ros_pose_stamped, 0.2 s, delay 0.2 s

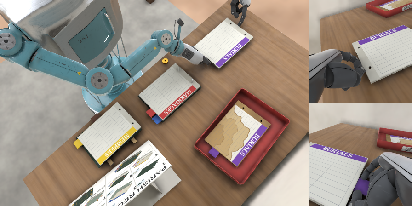R 529 247 830, 7 57 -82, 99 -13 0, 15, tips 17 26 106, 17 68 107, 6 45 63. L 506 484 846, -21 -45 -87, -98 12 17, 0, tips 33 -78 94, 27 -110 121, 5 -40 64. Base. Camera 779 -223 1711, -29 19 -94, 76 65 -10
right_pose: {position: {x: 0.5293, y: 0.2469, z: 0.8298}, orientation: {x: -0.716, y: -0.630, z: -0.225, w: 0.198}}
right_gripper: {position: 0.0151}
right_thumb: {thumb_x: 0.0168, thumb_y: 0.0264, thumb_z: 0.1060}
right_index: {index_x: 0.0172, index_y: 0.0684, index_z: 0.1067}
right_middle: {middle_x: 0.0062, middle_y: 0.0446, middle_z: 0.0632}
left_pose: {position: {x: 0.5057, y: 0.4836, z: 0.8464}, orientation: {x: 0.655, y: -0.711, z: 0.095, w: 0.237}}
left_gripper: {position: 0.0000}
left_thumb: {thumb_x: 0.0327, thumb_y: -0.0785, thumb_z: 0.0945}
left_index: {index_x: 0.0266, index_y: -0.1101, index_z: 0.1210}
left_middle: {middle_x: 0.0054, middle_y: -0.0402, middle_z: 0.0640}
base: {forward: 0.0000, left: 0.0000, turn_left: 0.000}

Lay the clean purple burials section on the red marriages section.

right_pose: {position: {x: 0.5276, y: 0.2525, z: 0.8407}, orientation: {x: -0.715, y: -0.631, z: -0.225, w: 0.198}}
right_gripper: {position: 0.0001}
right_thumb: {thumb_x: 0.0180, thumb_y: 0.0404, thumb_z: 0.1010}
right_index: {index_x: 0.0194, index_y: 0.0544, index_z: 0.1017}
right_middle: {middle_x: 0.0062, middle_y: 0.0447, middle_z: 0.0632}
left_pose: {position: {x: 0.5007, y: 0.4724, z: 0.8577}, orientation: {x: 0.654, y: -0.712, z: 0.095, w: 0.237}}
left_thumb: {thumb_x: 0.0327, thumb_y: -0.0780, thumb_z: 0.0951}
left_index: {index_x: 0.0291, index_y: -0.1090, index_z: 0.1213}
left_middle: {middle_x: 0.0054, middle_y: -0.0402, middle_z: 0.0643}
base: {forward: 0.0002, left: 0.0000, turn_left: 0.000}
